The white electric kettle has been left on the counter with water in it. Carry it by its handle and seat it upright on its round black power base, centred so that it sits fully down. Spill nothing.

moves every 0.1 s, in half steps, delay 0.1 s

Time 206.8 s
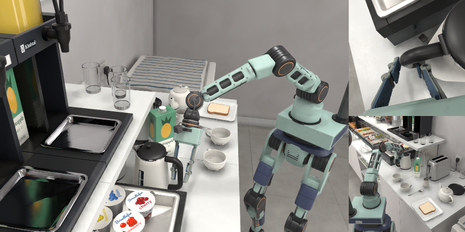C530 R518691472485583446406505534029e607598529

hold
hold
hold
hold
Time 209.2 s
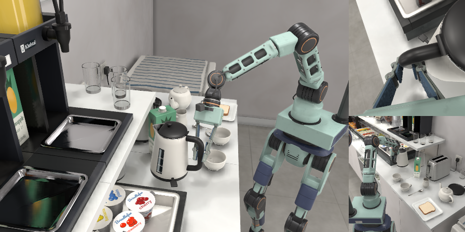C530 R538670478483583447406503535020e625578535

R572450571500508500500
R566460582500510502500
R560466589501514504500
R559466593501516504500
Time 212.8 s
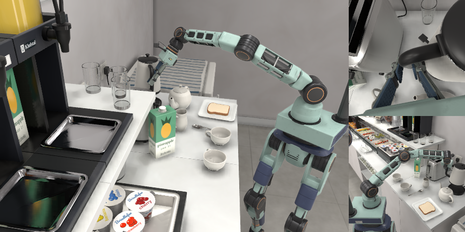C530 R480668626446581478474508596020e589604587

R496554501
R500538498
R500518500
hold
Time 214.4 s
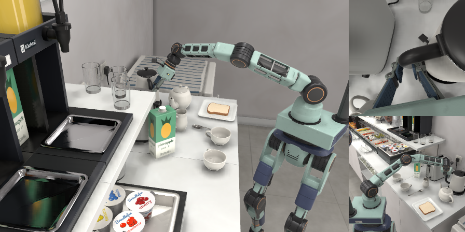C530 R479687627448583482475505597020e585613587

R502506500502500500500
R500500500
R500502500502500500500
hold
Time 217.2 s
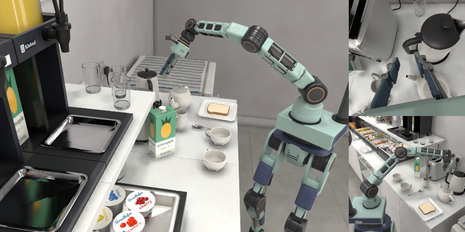C530 R497658634449584480475507596042e595594586

hold
hold
hold
hold
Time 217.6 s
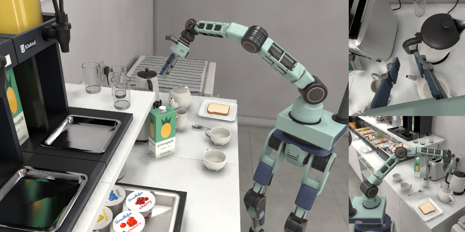C530 R497658634449584480475507596042e595594586

done
